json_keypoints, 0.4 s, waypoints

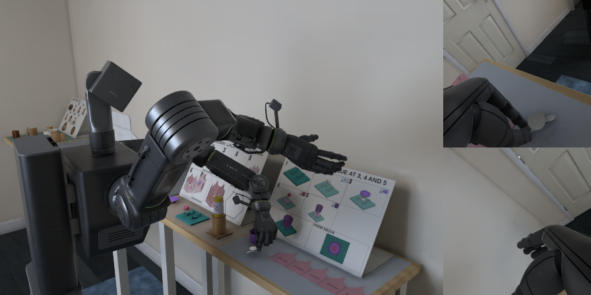R 489 -373 418, 99 1 -13, -4 -93 -37, 81, tips 13 -10 103, 18 89 104, 3 90 105, -11 90 102, -24 88 86. L 490 -104 28, -16 -1 -99, 24 97 -5, 0, tips 12 -28 105, 14 -43 105, 5 -37 60, -9 -34 54, -18 -33 48. Base. Camera -196 -997 662, 51 82 -26, 85 -53 -2
{"right": {"points": [369.7, -374.4, 433.7, 490.5, -326.1, 437.2, 486.9, -419.4, 399.5], "thumb": [12.5, -10.4, 103.3], "index": [17.8, 89.0, 104.3], "middle": [3.3, 89.6, 105.3], "ring": [-10.6, 89.9, 102.2], "little": [-23.6, 87.9, 85.8]}, "left": {"points": [510.1, -103.8, 146.8, 492.9, -94.7, 28.0, 488.1, -114.1, 28.9], "thumb": [12.4, -28.3, 104.9], "index": [14.0, -42.8, 105.4], "middle": [5.2, -36.5, 60.4], "ring": [-8.5, -33.8, 53.9], "little": [-17.9, -33.1, 48.4]}, "base": [0.0, 0.0, 0.000]}

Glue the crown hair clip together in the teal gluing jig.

{"right": {"points": [369.7, -374.2, 433.7, 490.4, -325.9, 437.1, 487.0, -419.1, 399.6]}, "left": {"points": [530.1, -46.2, 192.6, 520.4, -76.2, 76.4, 523.2, -95.0, 82.7], "thumb": [12.9, -32.4, 103.5], "index": [13.7, -41.5, 105.4], "middle": [5.2, -36.5, 60.3], "ring": [-8.6, -33.9, 53.8], "little": [-17.2, -33.1, 48.3]}, "base": [0.1, -0.1, 0.000]}
